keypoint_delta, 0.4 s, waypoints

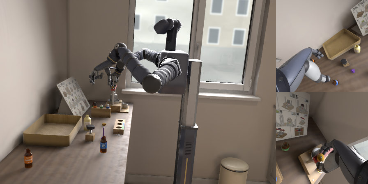R -177 464 2214, 1 100 0, -49 1 87, 35, tips 15 22 124, 23 72 125, 6 71 125, -10 39 65, -22 40 58. L -193 307 1545, 0 100 0, 100 0 2, 73, tips 15 -3 125, 24 -91 126, 7 -91 125, -10 -40 66, -22 -39 60. Base. Camera 682, 1 22 98, 100 -6 0

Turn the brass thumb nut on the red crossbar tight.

R500500501530500535468500465t500500500i500500500m500500500r500501500l501499502 L500500500504500500495500500t500501500i500500500m500500500r500500500l500500500 B500500500
